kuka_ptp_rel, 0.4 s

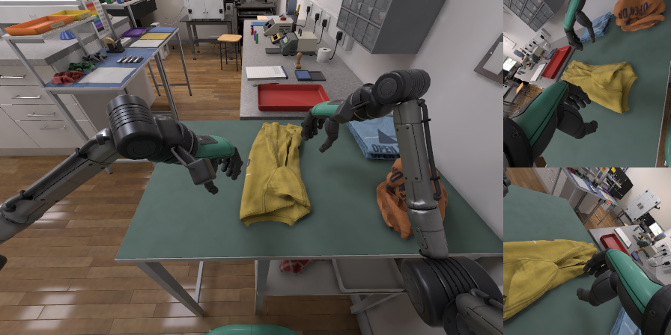R joints 34 18 -7 110 37 -96 -10, 527 -165 1021, 7 3 -100, 84 54 7, 37, tips 15 21 124, 21 73 125, 4 73 125, -13 74 122, -28 75 109. L joints 45 45 -43 133 53 -82 25, 399 61 1014, 2 -2 -100, -75 66 -3, 38, tips 15 -20 124, 21 -73 125, 4 -73 126, -13 -74 122, -28 -75 109. Torso joints 296. Base. Head 0 42. Camera 115 0 1352, 69 0 -72, 0 -100 0

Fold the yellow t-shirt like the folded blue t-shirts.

R: PTP_REL {A1 -14.40, A2 0.92, A3 1.65, A4 15.60, A5 0.62, A6 -1.74, A7 0.48}
R: GRIP(37.3)
L: PTP_REL {A1 -3.13, A2 -2.57, A3 -5.30, A4 2.03, A5 -9.59, A6 -0.01, A7 6.03}
L: GRIP(37.9)
